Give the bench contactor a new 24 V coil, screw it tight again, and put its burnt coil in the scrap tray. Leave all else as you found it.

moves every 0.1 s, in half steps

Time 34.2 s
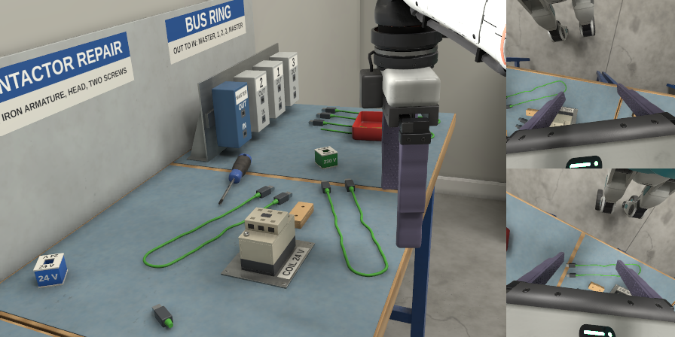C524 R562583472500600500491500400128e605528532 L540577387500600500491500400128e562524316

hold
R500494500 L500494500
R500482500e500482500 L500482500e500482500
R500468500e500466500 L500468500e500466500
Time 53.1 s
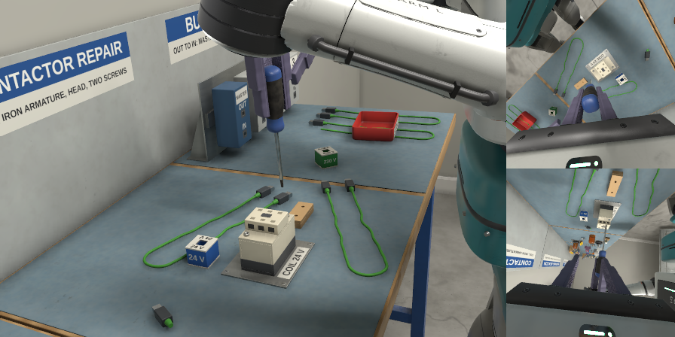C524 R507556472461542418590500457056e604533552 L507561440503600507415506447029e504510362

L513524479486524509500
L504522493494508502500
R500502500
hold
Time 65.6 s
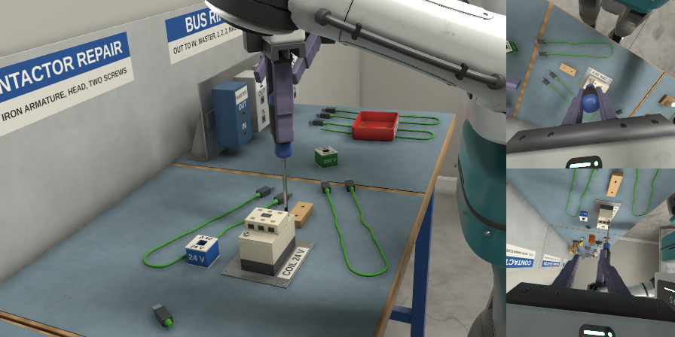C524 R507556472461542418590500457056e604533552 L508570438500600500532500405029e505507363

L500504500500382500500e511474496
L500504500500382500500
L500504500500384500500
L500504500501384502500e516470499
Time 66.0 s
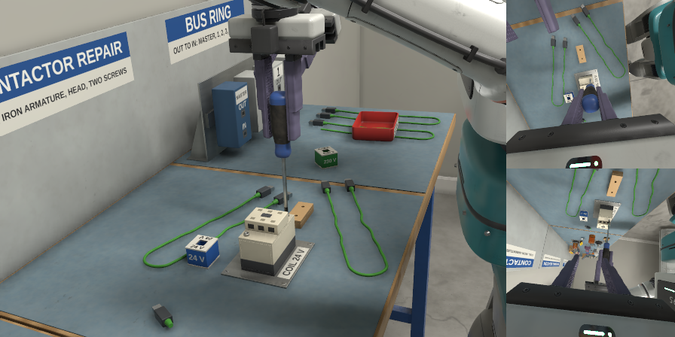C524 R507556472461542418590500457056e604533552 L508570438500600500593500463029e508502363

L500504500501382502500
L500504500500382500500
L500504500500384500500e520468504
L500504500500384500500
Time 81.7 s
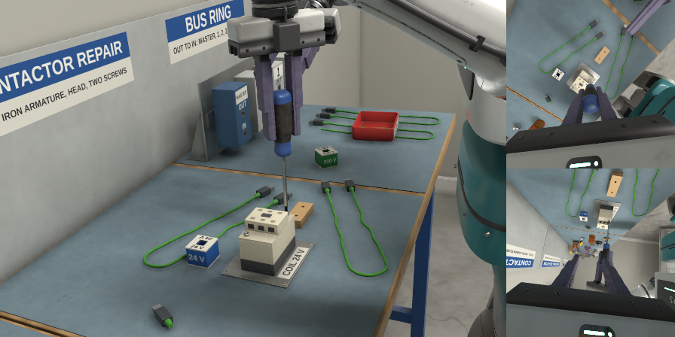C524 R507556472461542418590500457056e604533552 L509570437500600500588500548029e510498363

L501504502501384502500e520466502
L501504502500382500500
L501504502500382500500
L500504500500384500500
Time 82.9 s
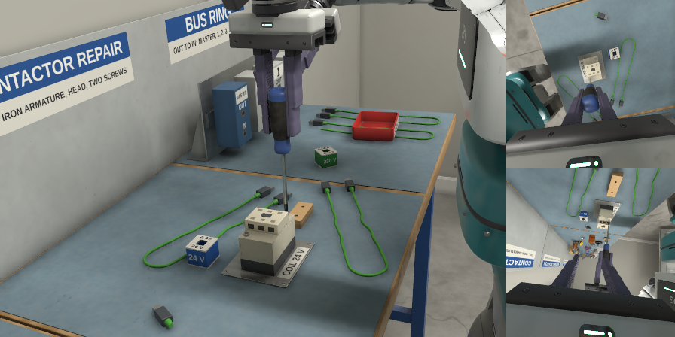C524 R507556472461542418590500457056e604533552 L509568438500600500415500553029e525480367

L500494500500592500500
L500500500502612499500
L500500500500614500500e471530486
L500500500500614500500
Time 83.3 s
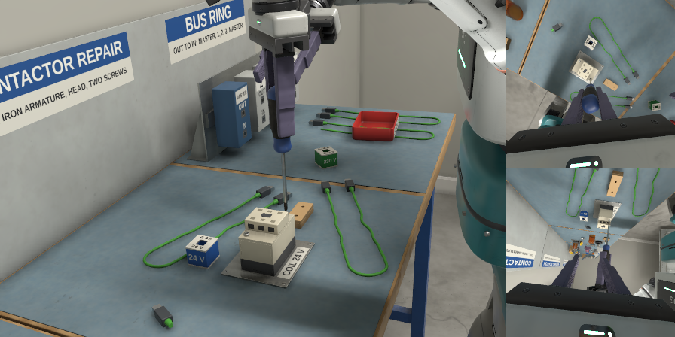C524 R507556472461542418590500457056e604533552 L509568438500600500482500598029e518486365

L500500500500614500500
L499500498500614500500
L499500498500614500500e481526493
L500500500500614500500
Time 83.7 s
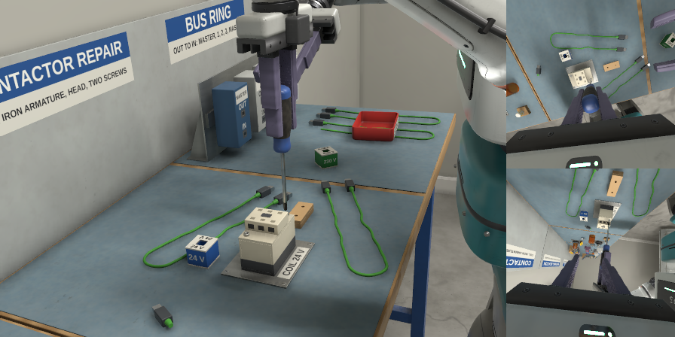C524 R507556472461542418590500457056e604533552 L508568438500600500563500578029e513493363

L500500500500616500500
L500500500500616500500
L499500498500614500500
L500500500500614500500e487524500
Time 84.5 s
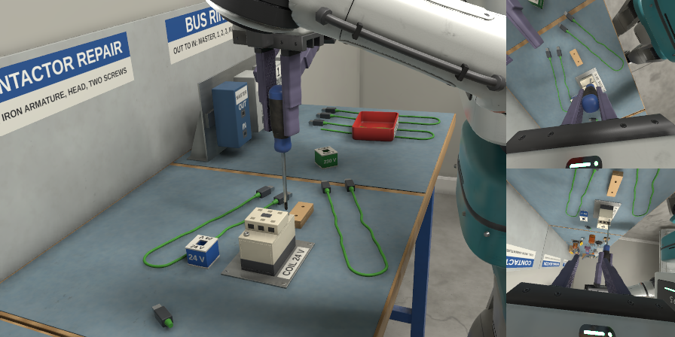C524 R507556472461542418590500457056e604533552 L508568437500600501566500425029e506506362

L500500500498614501500e491520505
L500500500500614500500
L500500500500616500500
L500500500500616500500
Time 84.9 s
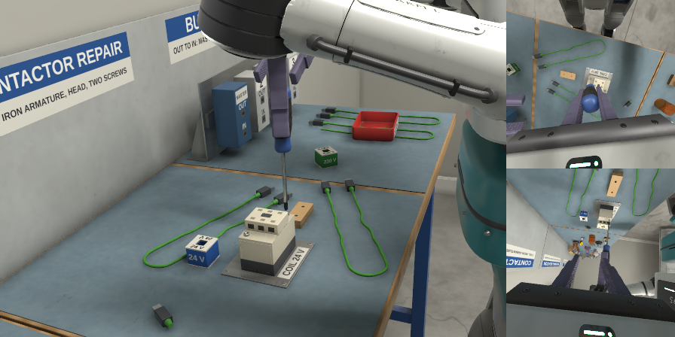C524 R507556472461542418590500457056e604533552 L508568437500600501485500401029e503511363

L501502502498606501500e495516506
L501508502498566501500
L500512500500516500500
L500510500500456500500
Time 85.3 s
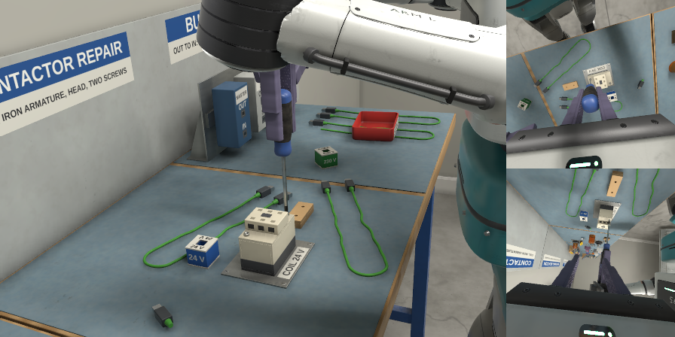C524 R507556472461542418590500457056e604533552 L508570438500600500453500412029e503514364

L500504500500408500500
L500504500500388500500
L500504500500384500500e508476493
L500504500500384500500
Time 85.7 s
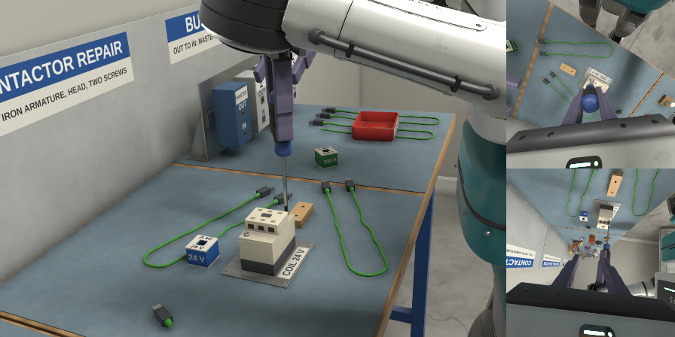C524 R507556472461542418590500457056e604533552 L508570438500600500533500405029e504511363

L500504500500384500500
L500504500500384500500
L500504500501384502500e511472495
L502504499501384502500
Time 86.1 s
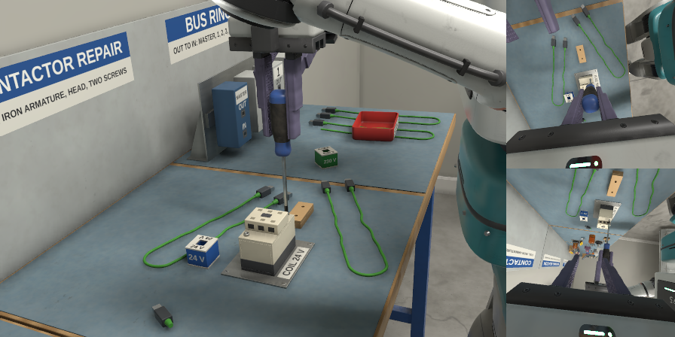C524 R507556472461542418590500457056e604533552 L509570437500600500593500464029e506505363

L500504500500384500500
L500504500500384500500e514472498
L500504500500384500500
L501504502501384502500
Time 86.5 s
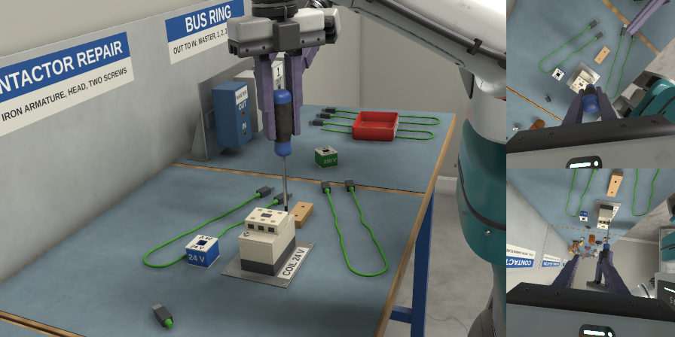C524 R507556472461542418590500457056e604533552 L509569437500600500588500548029e509499362

L501504502501382502500e520468502
L500504500500382500500
L498504501500384500500
L498504501500384500500e525466507
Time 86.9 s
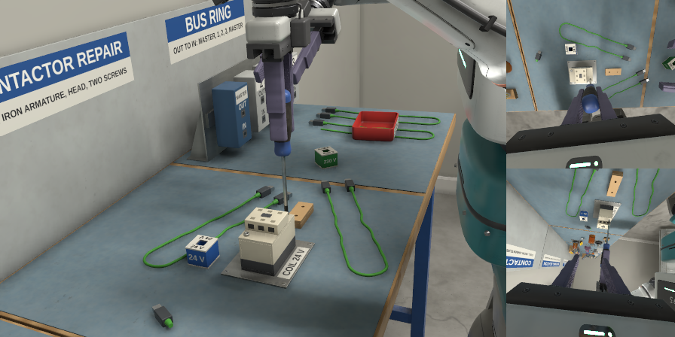C524 R507556472461542418590500457056e604533552 L509569438500600500520500598029e513493363

L500504500500384500500
L500504500500384500500
L500504500500384500500
L498504501500384500500
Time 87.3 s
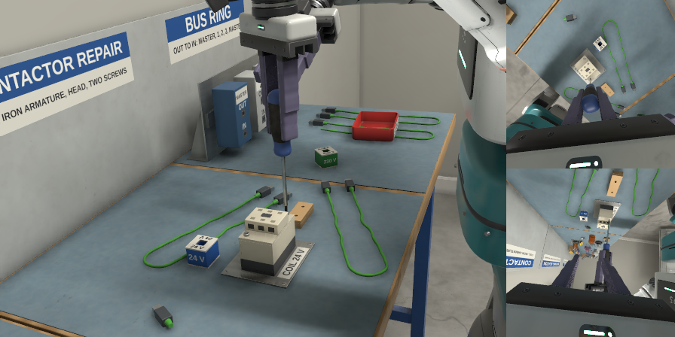C524 R507556472461542418590500457056e604533552 L509569438500600501438500579029e519486365

L500504500498392501500
L500504500498432501500
L500504500500474500500
hold
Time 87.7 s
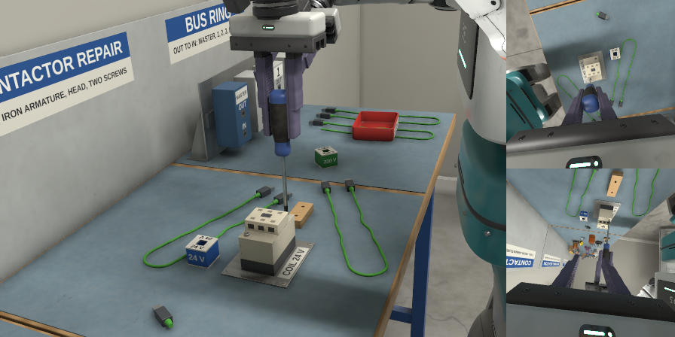C524 R507556472461542418590500457056e604533552 L509569438500600500412500547029e523482367

hold
L500490500
L500478500500508500500
L500476500500546500500
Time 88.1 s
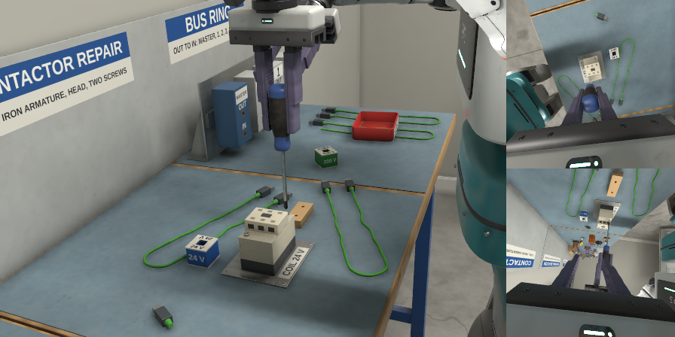C524 R507556472461542418590500457056e604533552 L509567438500600500415500553029e523482366

L500486500500588500500e483516491
L498490501500608500500
L498486501500610500500
L497484497500610500500
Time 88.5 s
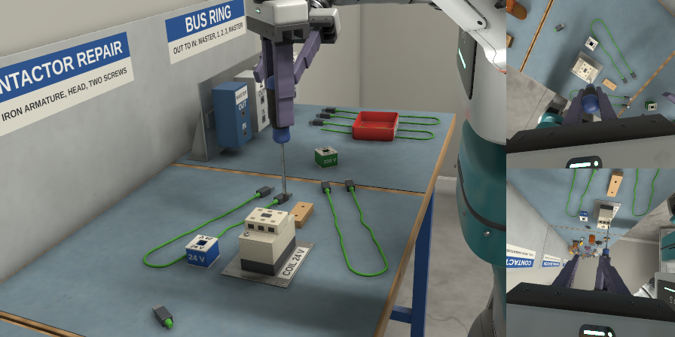C524 R507556472461542418590500457056e604533552 L508564438500600500479500598029e518486364

L494486495500610500500
L489488493500610500500
L486492488500610500500
L480496483500610500500e480528481
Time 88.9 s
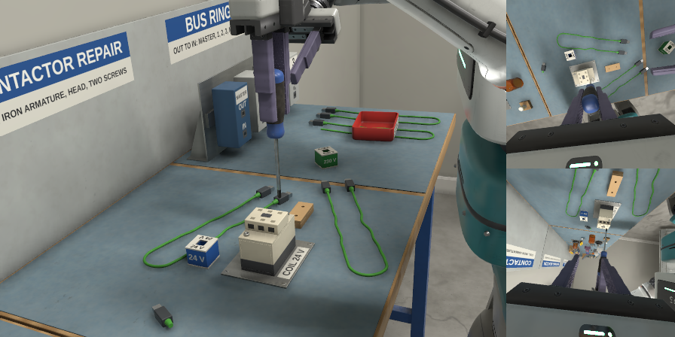C524 R507556472461542418590500457056e604533552 L506562436500600500558500581029e513493361

L477500480500610500500e481528481
L475500480500612500500e482530482
L475500480500612500500e482530482
L475500480500610500500e485528484
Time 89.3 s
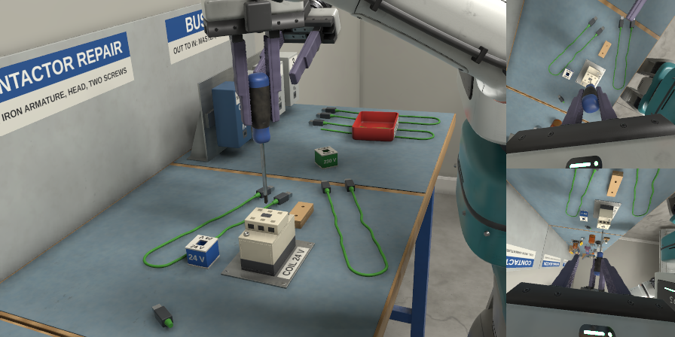C524 R507556472461542418590500457056e604533552 L500561431500600500599500511029e509500357

L475500480500610500500
L475500480498610501500
L478500482498610501500
L480502483500612500500
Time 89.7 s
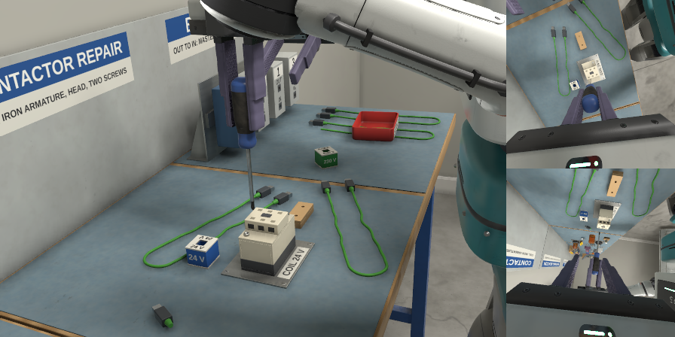C524 R507556472461542418590500457056e604533552 L495562427500600500575500434029e506506354

L483504484500612500500
L486506490500610500500e493518492
L492510494500610500500e494516495
L495510497500612500500
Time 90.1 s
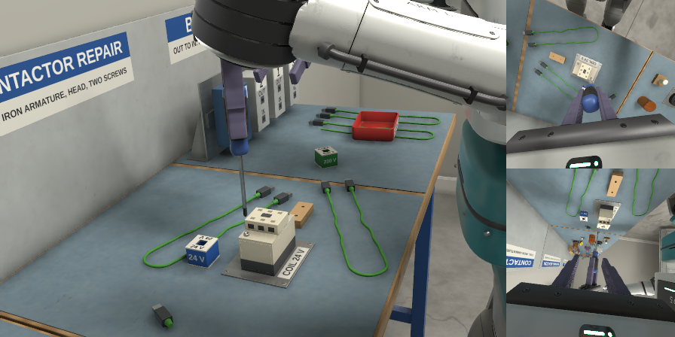C524 R507556472461542418590500457056e604533552 L493563425500600500501500400029e504511352

L498510499498612501500
L500508500500610500500
L500506500500602500500
L499504498500564500500
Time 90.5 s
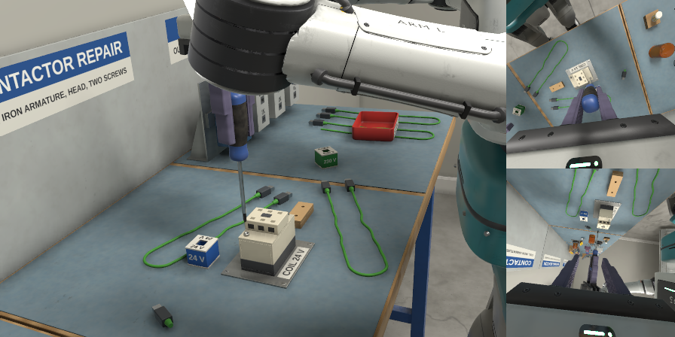C524 R507556472461542418590500457056e604533552 L492565425500600500431500427029e502516353

L500502500500524500500
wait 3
L500498500
hold
L502498499
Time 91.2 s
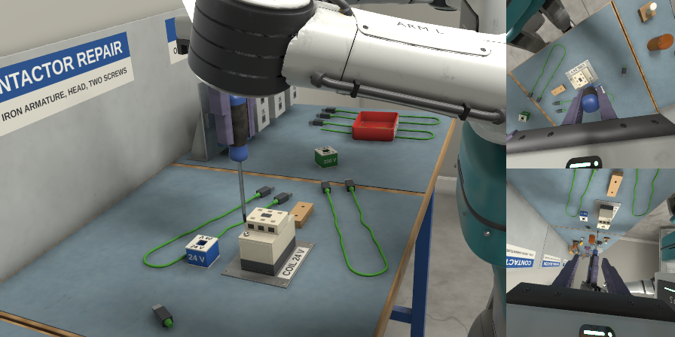C524 R507556472461542418590500457056e604533552 L492565425500600500428500431029e502517353

hold
hold
hold
L500514500500538500500
L500528500500568500500e496516495
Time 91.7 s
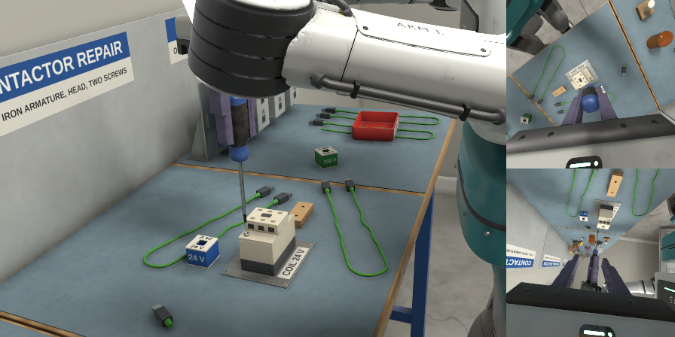C524 R507556472461542418590500457056e604533552 L492566425500600500421500439029e502518353

L500528500500550500500
L500520500501510502500
L500510500501456502500
L500504500500410500500
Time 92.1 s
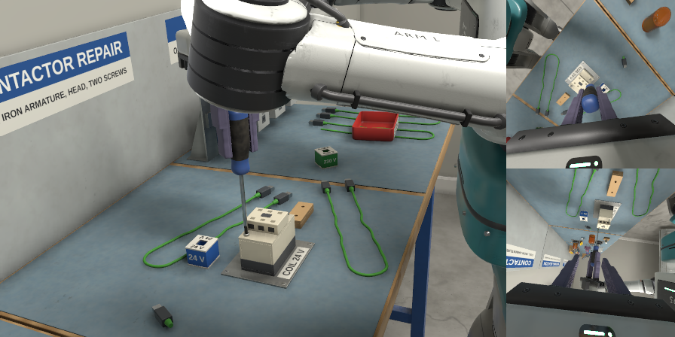C524 R507556472461542418590500457056e604533552 L493570425500600500416500446029e501519352

L500504500500390500500
L500504500500386500500
L500502500500386500500e505484496
L499502498500384500500
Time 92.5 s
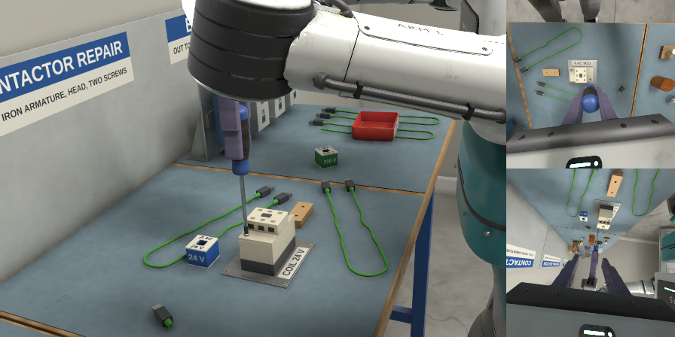C524 R507556472461542418590500457056e604533552 L493570425500600500484500401029e502517351

L499502498500386500500
L500502500500388500500
L500502500500388500500e507478496
L500502500500386500500
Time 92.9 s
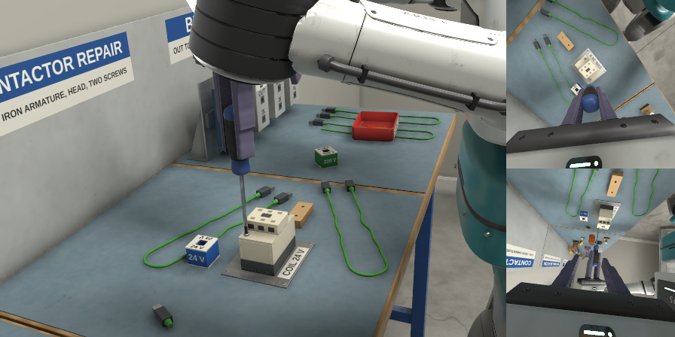C524 R507556472461542418590500457056e604533552 L493570425500600500564500423029e503513351

L502502499500386500500
L502502499500388500500
L500502500500388500500
L500502500500386500500
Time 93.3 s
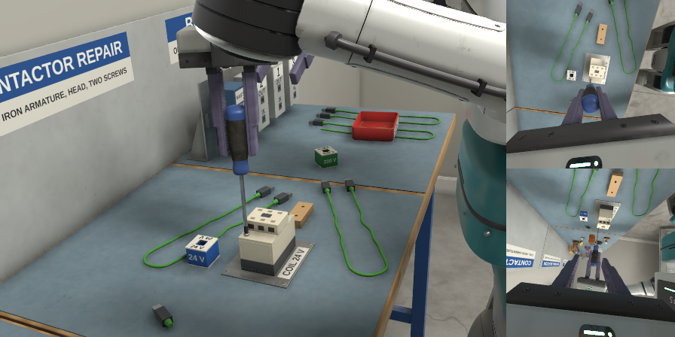C524 R507556472461542418590500457056e604533552 L493570425500600500600500498029e504509351

L501502502500386500500e510476499
L501502502501388502500
L501502502501388502500
L501502502500388500500
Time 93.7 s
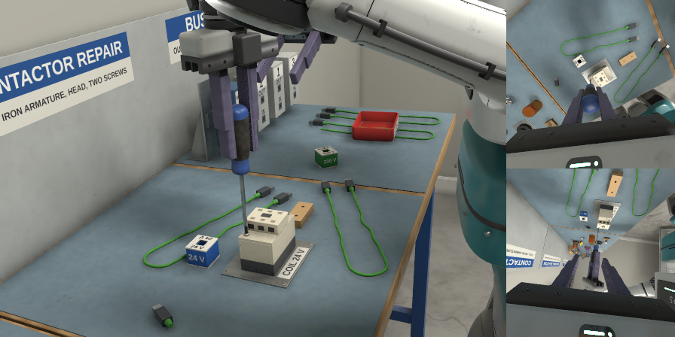C524 R507556472461542418590500457056e604533552 L493570425500600500567500574029e507505351

L498502501500388500500
L500502500500386500500e513474502
L500502500501386502500
L501502502500388500500
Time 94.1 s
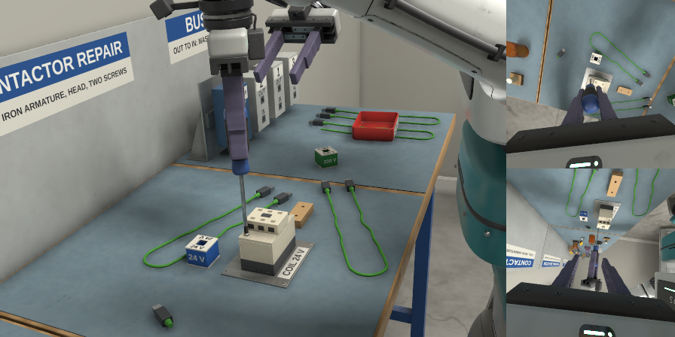C524 R507556472461542418590500457056e604533552 L493570425500600500488500599029e509499351

L498502501500388500500
L498502501500388500500
L498502501500388500500e518470511
L498502501500394500500
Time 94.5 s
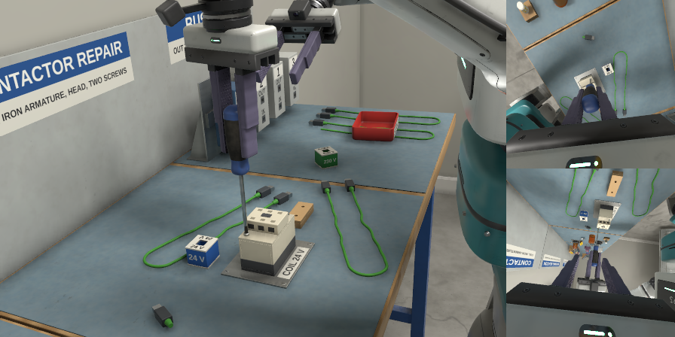C524 R507556472461542418590500457056e604533552 L493570425500600500417500556029e512494353

L500502500500434500500
L500502500498478501500
hold
L500502500500500500500
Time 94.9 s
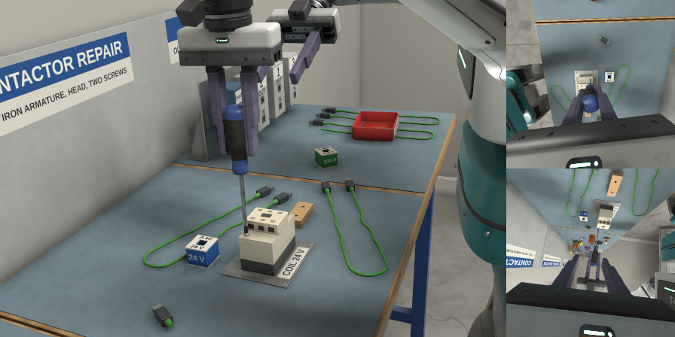C524 R507556472461542418590500457056e604533552 L493570425500600500404500530029e514492354

hold
L500500500
L500494500
L500488500500510500500
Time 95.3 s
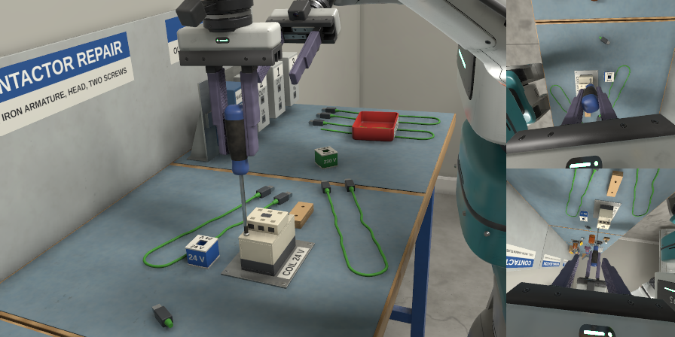C524 R507556472461542418590500457056e604533552 L493570425500600500404500529029e514491354

L500488500500550500500
L500494500500592500500
L500498500500610500500
L500500500500614500500
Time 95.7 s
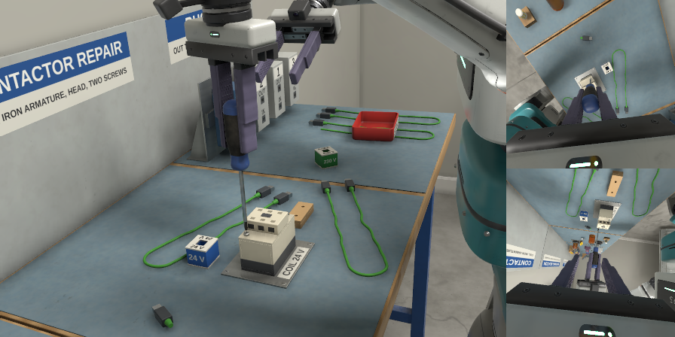C524 R507556472461542418590500457056e604533552 L493569425500600500436500577029e511495352

L500500500500614500500
L500500500500614500500e488520495
L499500498500614500500
L501500498500616500500
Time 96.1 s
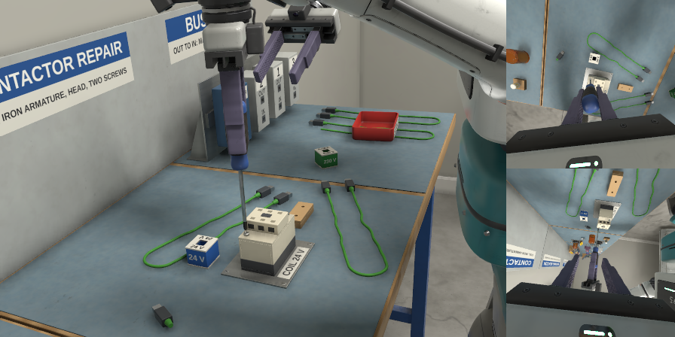C524 R507556472461542418590500457056e604533552 L493569425500600500517500599029e508501351

L500500500500616500500
L500500500500614500500
L500500500500614500500
L500498500500614500500e494516500
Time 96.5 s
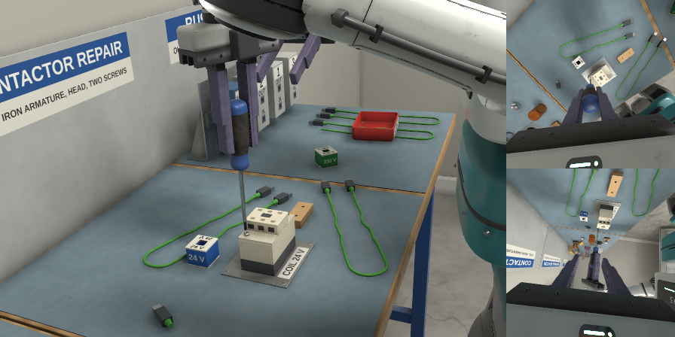C524 R507556472461542418590500457056e604533552 L493569425500600500586500551029e506506351

L500500500500616500500
L500500500500616500500
L500500500500614500500
L498500499500614500500
